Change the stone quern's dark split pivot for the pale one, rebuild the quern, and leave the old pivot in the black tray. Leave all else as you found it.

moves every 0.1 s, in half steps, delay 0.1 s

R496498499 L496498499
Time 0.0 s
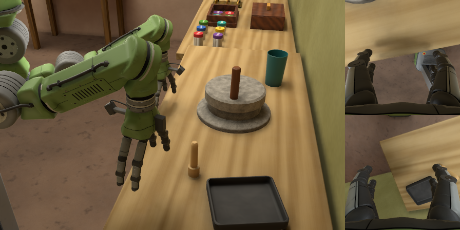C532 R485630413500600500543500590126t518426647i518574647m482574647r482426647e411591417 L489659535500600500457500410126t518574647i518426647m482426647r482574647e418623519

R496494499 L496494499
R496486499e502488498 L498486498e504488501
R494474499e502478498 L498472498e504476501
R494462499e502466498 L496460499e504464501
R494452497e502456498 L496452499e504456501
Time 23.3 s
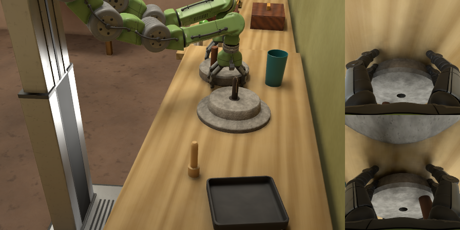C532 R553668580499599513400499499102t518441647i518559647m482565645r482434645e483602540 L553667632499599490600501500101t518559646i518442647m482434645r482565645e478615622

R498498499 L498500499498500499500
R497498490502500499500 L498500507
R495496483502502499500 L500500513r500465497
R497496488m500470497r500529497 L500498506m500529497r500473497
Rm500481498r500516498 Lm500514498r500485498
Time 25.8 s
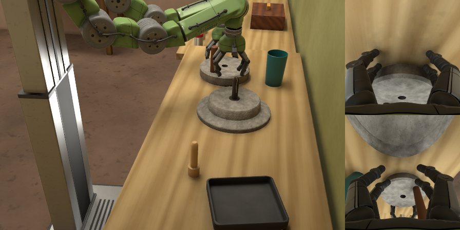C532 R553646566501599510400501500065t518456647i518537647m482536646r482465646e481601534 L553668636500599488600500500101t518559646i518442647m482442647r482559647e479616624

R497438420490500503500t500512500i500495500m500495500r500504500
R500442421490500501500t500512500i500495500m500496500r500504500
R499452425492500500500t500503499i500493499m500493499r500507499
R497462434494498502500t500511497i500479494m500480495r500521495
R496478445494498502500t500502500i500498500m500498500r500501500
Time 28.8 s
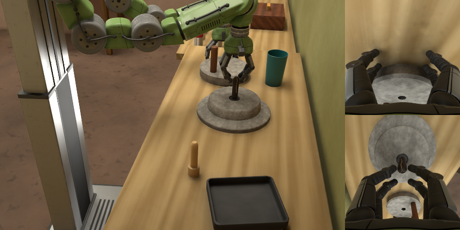C532 R554640536500600500400500500021t518481647i518519647m482519647r482481647e479595523 L553668636500599488600500500101t518559646i518442647m482442647r482559647e479617624

R496516499t500500499i500499500m500495500r500505500
R496508499t500499500m500495500r500505500
Rm500495500r500505500
Rm500495500r500506500
Rm500495500r500506500
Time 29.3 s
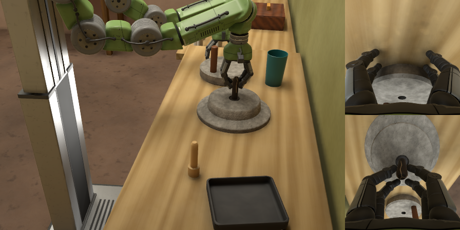C532 R553644536500600500400500500019t518482647i518517647m482512647r482488647e479598523 L553668636500599488600500500101t518559646i518442647m482442647r482559647e479617624

Rm500495500r500506500
Rt500502499i500498499r500502499
Rt500513495i500482493m500485492r500515492
Rt500522490i500469484m500472482r500528482
Rt500528485i500461476m500465474r500536474
Rr500535475
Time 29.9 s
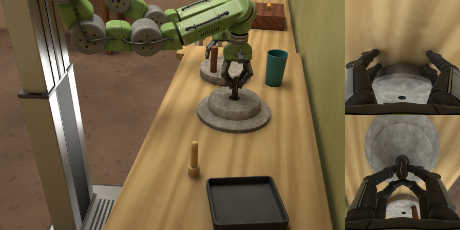C532 R553644536500600500400500500014t518485646i518515646m482505645r482495645e479598523 L553668636500599488600500500101t518559646i518442647m482442647r482559647e479617624

hold
R498494499
R498480499
R498466499
R498458499
R498456499
R498454499
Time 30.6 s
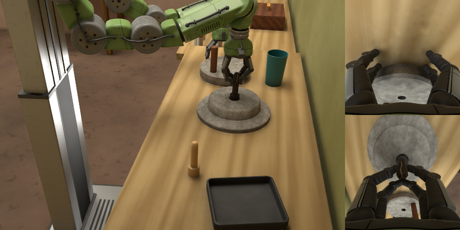C532 R554639536500600501400500500014t518485646i518515646m482505645r482495645e479595523 L553668636500599488600500500101t518559646i518442647m482442647r482559647e479617624

R496454493
R493462471
R492470444
R490484415
R488490395
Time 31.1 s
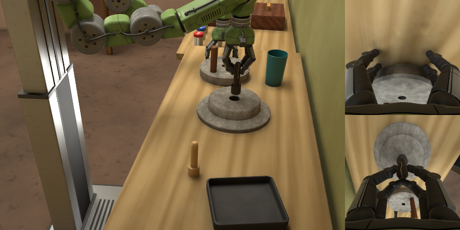C532 R553629531500600500400500500014t518485646i518515646m482505645r482495645e479589521 L553668636500599488600500500101t518559646i518442647m482442647r482559647e479617624

R488494387
R488496387
R488502389
R488502389
R488504389
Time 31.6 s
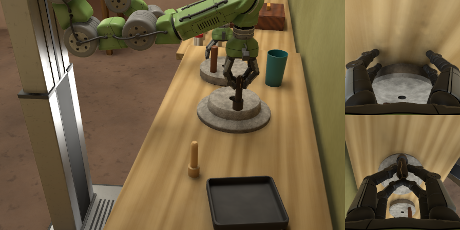C532 R551628501500600501400500500014t518485646i518515646m482505645r482495645e477587508 L553668636500599488600500500101t518559646i518442647m482442647r482559647e479617624

R488506389
R488508389
R488508389
R487510391
R487512391
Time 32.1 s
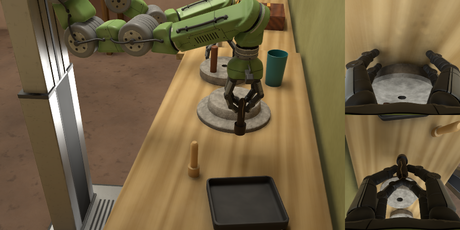C532 R548630471500600501400500500014t518485646i518515646m482505645r482495645e477586495 L553668636500599488600500500101t518559646i518442647m482442647r482559647e479617624

R489514391e511480447 Le504500501
R487516393e513482446
R489518399
R489522407
R491528426
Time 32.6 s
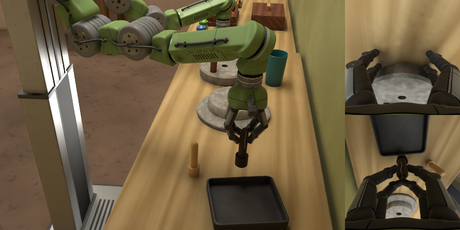C532 R545635442500600501400500500014t518485646i518515646m482505645r482495645e480583481 L553668636500599488600500500101t518559646i518442647m482442647r482559647e479618624

R492536446
R496544474
R498550494
R497546505
R497532505
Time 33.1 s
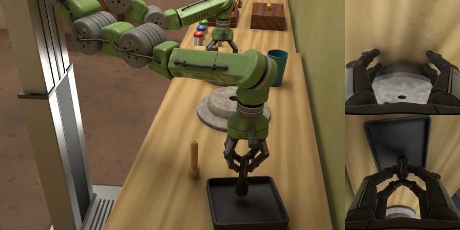C532 R544647429500600501400500500014t518485646i518515646m482505645r482495645e481586473 L553667636500599488600500500101t518559646i518442647m482442647r482559647e479617624

R497516505
hold
hold
Rt500519492i500471486m500475485r500526485
R498502501t500506498i500491497m500492496r500508496
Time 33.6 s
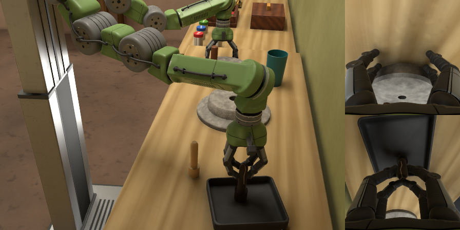C532 R544650429500600500400500500014t518485646i518515646m482505645r482495645e481587474 L553667636500599488600500500101t518559646i518442647m482442647r482559647e479617624

Rt500499500i500501500m500501500r500499500
R499500502t500499500i500501500m500501500r500499500
R497498503t500498500i500501500m500501500r500499500
R496492501t500498500i500501500m500501500r500498500
R496478501t500494500i500506500m500508500r500492500
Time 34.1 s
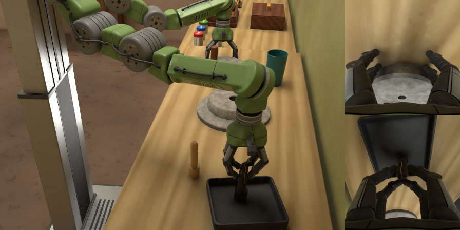C532 R545650429500600500400500500019t518482646i518517647m482508646r482493646e481587474 L553668636500599488600500500101t518559646i518442647m482442647r482559647e479617624

R498460501t500489500i500510500m500517500r500482500
R498442501t500491500i500508500
R495430504t500496500i500504500m500512501
R484436515t500501501
R468448526r500498501
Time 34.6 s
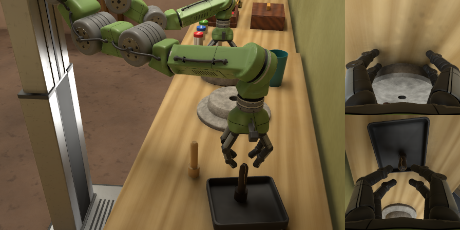C532 R544639429500600500400500500038t518472646i518526647m482523646r482476646e481582474 L553667636500599488600500500101t518559646i518442647m482442647r482559647e479617624

R446462543t500501500
R428474559
R420486567501500502500
R420496567
R426506559
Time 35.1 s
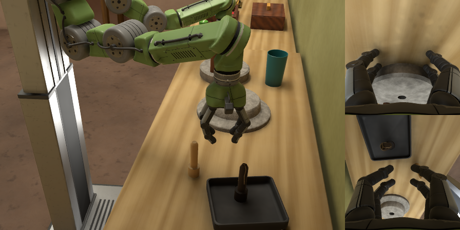C532 R530630441501600500400501500037t518474647i518526647m482526647r482474647e467586484 L553667636500599488600500500101t518559646i518442647m482442647r482559647e479617624

R436514550
R451522539
R466526527e477540519 Le502490499
R481528514e492538507
R491528505
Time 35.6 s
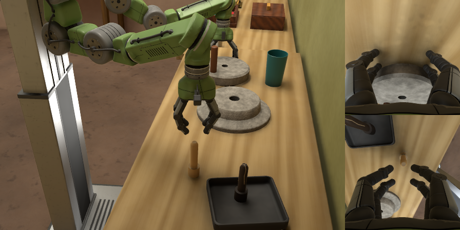C532 R515633453501600500400501500037t518473647i518526647m482526647r482474647e453593495 L553668636500599488600500500101t518559646i518442647m482442647r482559647e479617624

R496520501
R498512501
R498506501
R498504501
hold
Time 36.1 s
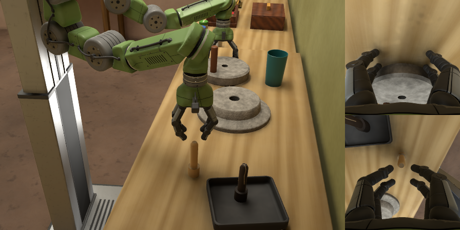C532 R515638454500600500400500500037t518473647i518526647m482526647r482474647e453597495 L553668636500599488600500500101t518559646i518442647m482442647r482559647e479616624

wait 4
R497498503
hold
hold
hold
R501512502t500505500i500495500m500495500r500506500
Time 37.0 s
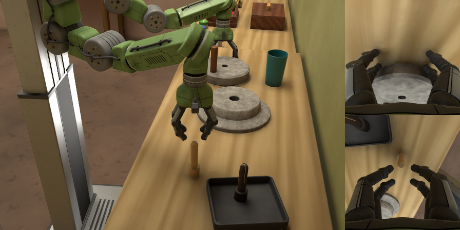C532 R515638454500600500400500500037t518473647i518526647m482526647r482474647e453597495 L553668636500599488600500500101t518559646i518442647m482442647r482559647e479616624

R501526502
R500534500t500505500i500495500m500494500r500506500
R498536501t500505500i500495500m500494500r500506500
R498532501t500505500i500495500m500495500r500506500
R498526501t500505500i500495500m500494500r500506500
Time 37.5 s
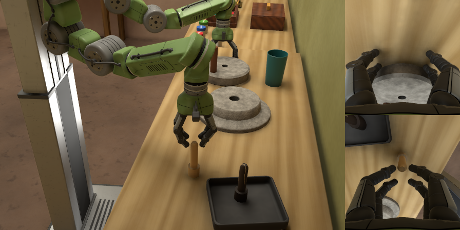C532 R515645454500600500400500500025t518480647i518521647m482520647r482481647e452601495 L553668636500599488600500500101t518559646i518442647m482442647r482559647e479616624

R498514501t500505500i500495500m500494500r500506500
R498506501t500501500i500499500m500494500r500506500
Rt500499500m500494500r500506500
Rm500494500r500506500
Rm500494500r500506500
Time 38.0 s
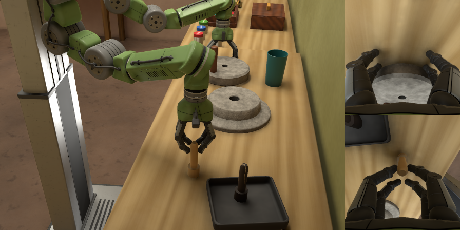C532 R515649455500600500400500500018t518483647i518518647m482511647r482490647e452604496 L553668636500599488600500500101t518559646i518442647m482442647r482559647e479616624

Rt500501499i500498499m500497499r500503499
Rt500512496i500484494m500486493r500515492
Rt500522490i500470485m500473483r500528482
Rt500524488i500466481m500469479r500531478
Rt500524488i500466481m500469479r500531479
